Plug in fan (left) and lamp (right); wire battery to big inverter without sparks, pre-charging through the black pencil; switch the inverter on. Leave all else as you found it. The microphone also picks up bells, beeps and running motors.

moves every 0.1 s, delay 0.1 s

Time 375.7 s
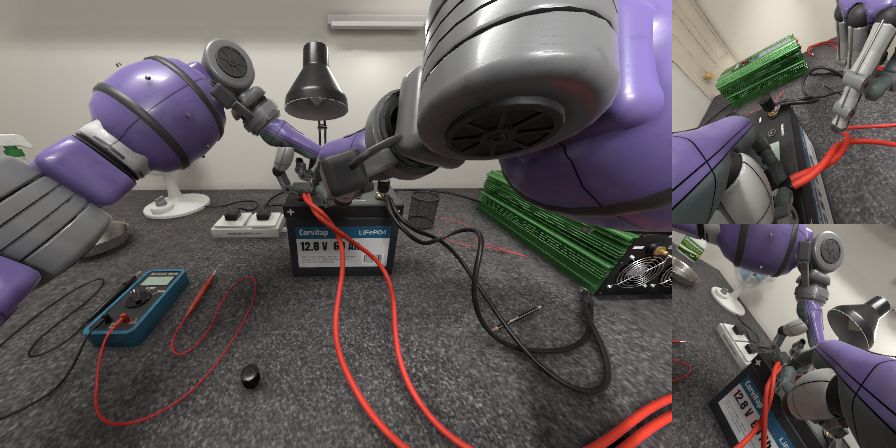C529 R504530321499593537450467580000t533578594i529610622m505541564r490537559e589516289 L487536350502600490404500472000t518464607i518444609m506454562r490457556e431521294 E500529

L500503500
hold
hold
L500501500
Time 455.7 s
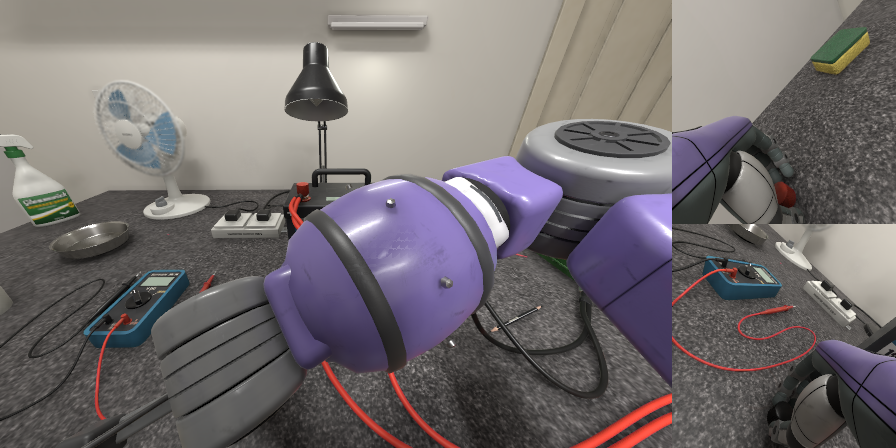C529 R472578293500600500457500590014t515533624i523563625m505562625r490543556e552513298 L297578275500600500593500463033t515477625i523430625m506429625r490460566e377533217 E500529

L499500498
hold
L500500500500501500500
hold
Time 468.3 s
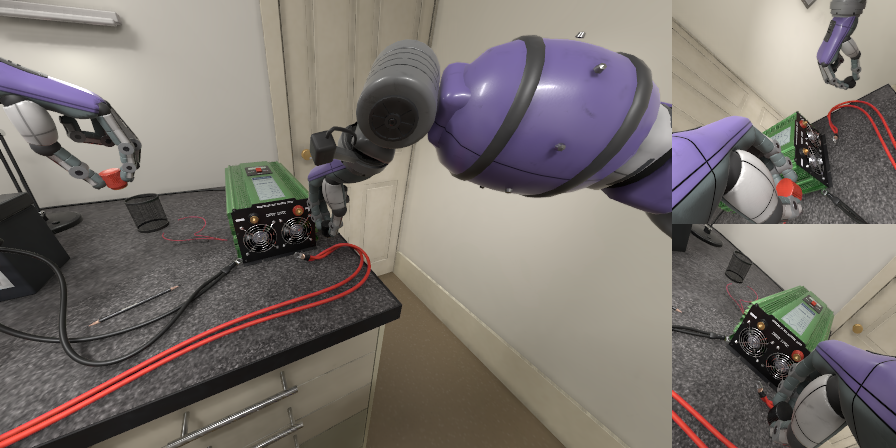C529 R494545335499600506443494582014t514533624i523563625m505562625r490543556e578514294 L425518325499598520432514428014t517468625i525439625m508439625r490457556e383520248 E500529

R458526510497493500500
R459526511498494499500
R461529510498494499500e464512510
R467532508498494500500e470515507
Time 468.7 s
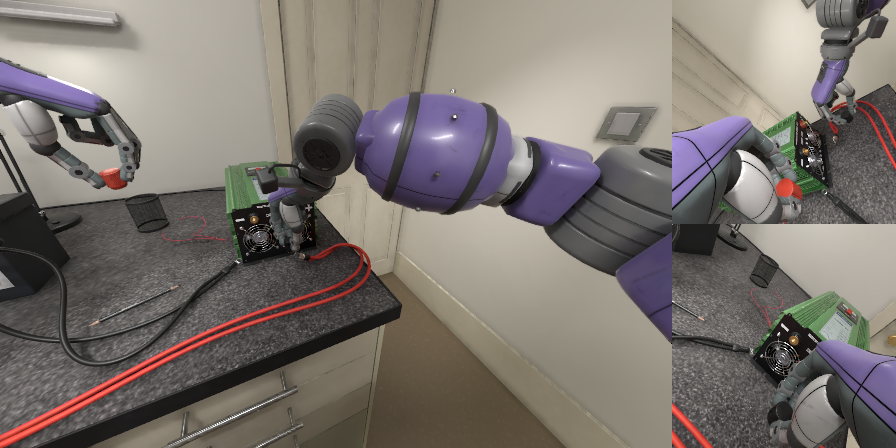C529 R478555339500600502436498576014t514533624i523563625m505562625r490543556e566518298 L425518325499598520432514428014t517468625i525439625m508439625r490457556e383520248 E500529

R478536505e480517505
R489537503
R497532501
R500525500
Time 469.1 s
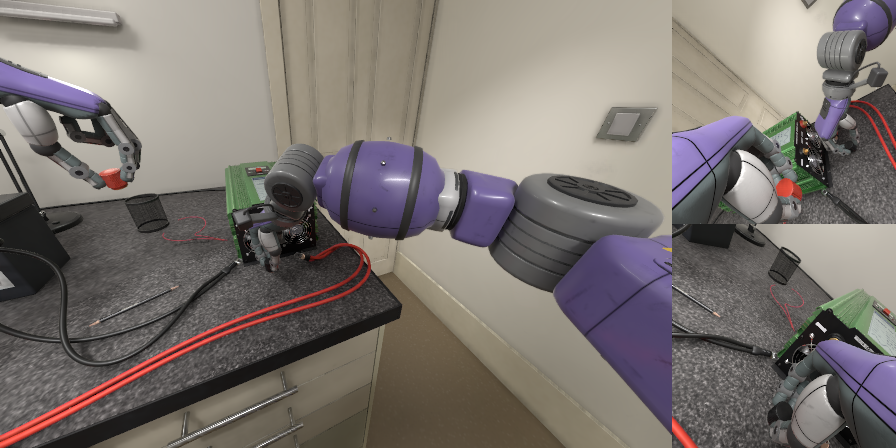C529 R468569341500600500431500573014t514533624i523563625m505562625r490543556e556525300 L425518325499598520432514428014t517468625i525439625m508439625r490457556e383520248 E500529

R501513500500499500500
hold
R500500500
hold
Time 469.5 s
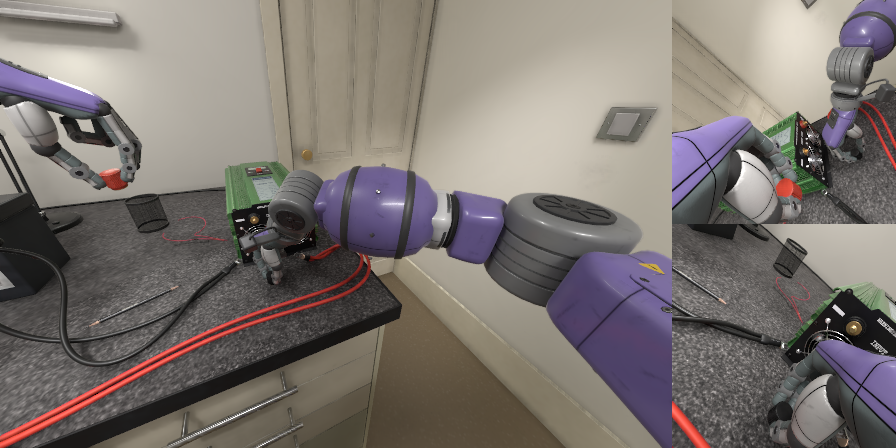C529 R467576341500600500431500572014t514533624i523563625m505562625r490543556e557529301 L425518325499598520432514428014t517468625i525439625m508439625r490457556e383520248 E500529

hold
R500503500500501500500
R500505500
R500505500
R500503500t502521492i498487496m500490496
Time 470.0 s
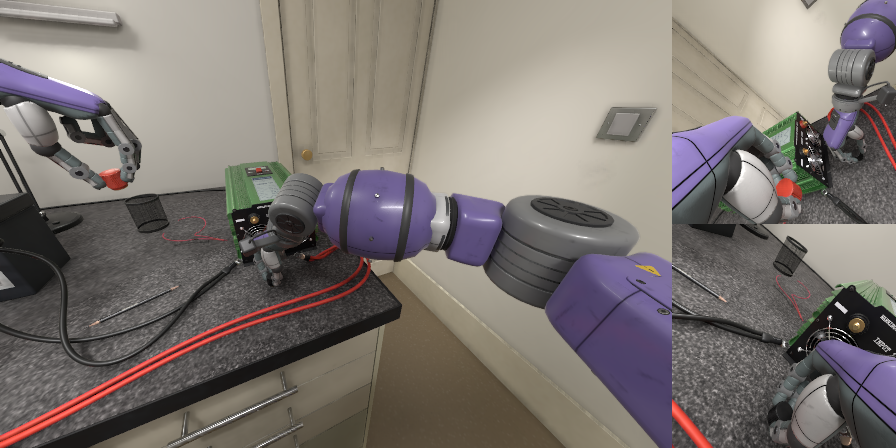C529 R467578341500600500431500573014t514533624i523563625m505562625r490543556e556530301 L425518325499598520432514428014t517468625i525439625m508439625r490457556e383520248 E500529

Rt501507498i499496499m500496499
Rt500499500i500501500m500501500 Lt500469487m498516492
Rt500499500i500501500m500501500
Rt500499500i500502500m500502500
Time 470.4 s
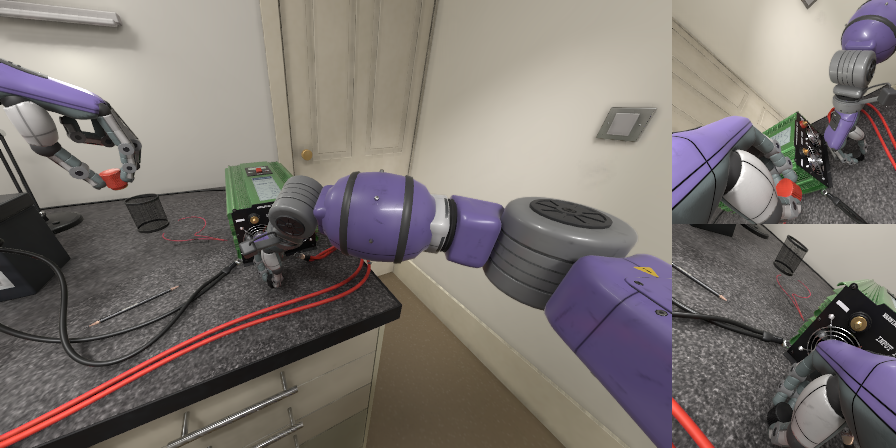C529 R467578341500600500431500573018t514531624i523564625m505563626r490543556e556530301 L425518325499598520432514428014t516468625i525439625m508439625r490457556e383520248 E500529

Rt500499500i500502500m500502500
Rt500494500i500506500m500506500r500499502
Rt500492500i500507500m501507500r500499505
Rt501494500i501504500m501504500r500498506
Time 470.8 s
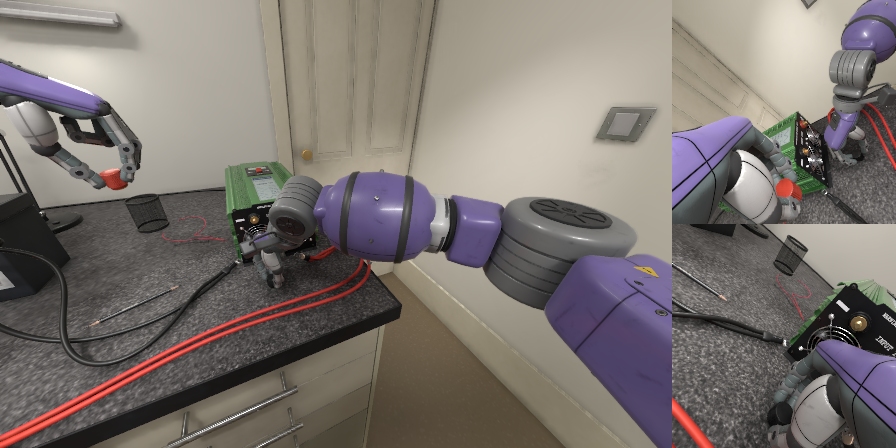C529 R467578341500600500431500573029t514526624i523570626m505569626r490542558e556530301 L425518325499598520432514428014t516468625i525439625m508439625r490457556e383520248 E500529

Ri501500500r500498506
Rr500499505
hold
hold
